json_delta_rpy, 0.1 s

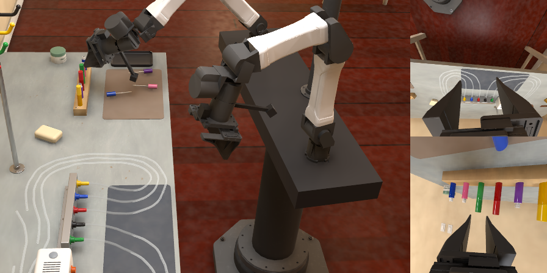R 652 -224 111, 80 -44 -40, 47 88 -3, 32. L 361 360 198, 28 2 -96, -8 100 0, 75. Camera 713 1489 1163, -21 -76 -62, -97 22 5

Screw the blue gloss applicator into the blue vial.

{"right": {"position": {"x": -1.3, "y": 7.8, "z": 0.8}, "rotation": {"roll": 0.3, "pitch": 4.1, "yaw": 3.3}}}
